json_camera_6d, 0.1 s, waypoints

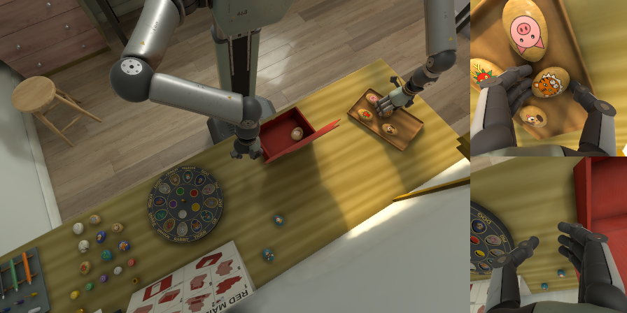R 43 -10 892, 3 34 94, 94 -33 9, 31, tips 0 -25 145, 23 24 147, 0 23 147, -23 24 147. L 699 -215 1062, 2 34 94, 98 -21 6, 61, tips 0 44 145, 23 -35 146, 0 -35 147, -23 -35 147. Base. Camera 976, -4 -34 -94
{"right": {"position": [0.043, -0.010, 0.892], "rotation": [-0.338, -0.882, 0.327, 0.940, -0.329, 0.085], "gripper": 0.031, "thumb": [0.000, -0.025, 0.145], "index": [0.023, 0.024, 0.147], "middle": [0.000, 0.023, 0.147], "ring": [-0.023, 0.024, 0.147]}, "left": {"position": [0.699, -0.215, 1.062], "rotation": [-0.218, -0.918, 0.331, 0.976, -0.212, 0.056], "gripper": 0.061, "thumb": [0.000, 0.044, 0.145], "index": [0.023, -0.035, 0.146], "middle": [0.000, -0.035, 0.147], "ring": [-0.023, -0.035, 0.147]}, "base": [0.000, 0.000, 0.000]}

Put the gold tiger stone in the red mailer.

{"right": {"position": [0.043, -0.010, 0.892], "rotation": [-0.330, -0.887, 0.325, 0.944, -0.321, 0.081], "gripper": 0.031, "thumb": [0.000, -0.026, 0.145], "index": [0.023, 0.024, 0.147], "middle": [0.000, 0.023, 0.147], "ring": [-0.023, 0.023, 0.147]}, "left": {"position": [0.698, -0.215, 1.063], "rotation": [-0.207, -0.919, 0.335, 0.978, -0.199, 0.060], "gripper": 0.045, "thumb": [0.000, 0.039, 0.145], "index": [0.023, -0.031, 0.146], "middle": [0.000, -0.031, 0.147], "ring": [-0.023, -0.032, 0.147]}, "base": [-0.001, -0.001, 0.000]}
